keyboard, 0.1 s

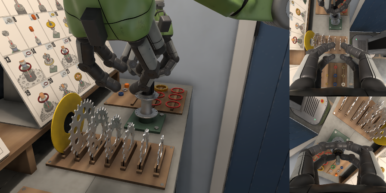R 15 180 502, 3 100 -8, -94 0 -34, 0, tips 18 -9 127, 18 3 126, -18 13 130, -18 -13 130. L -23 110 320, 13 85 52, 97 0 -24, 12, tips 18 14 147, 18 -14 146, -18 -14 146, -18 14 146. Base. Camera 300, 1 41 91, 100 -2 0

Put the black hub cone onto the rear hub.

R> a3 r1 s1 e12 z4 thumb 0 -2 1 index 0 3 1 middle 0 2 2 ring 0 -3 2
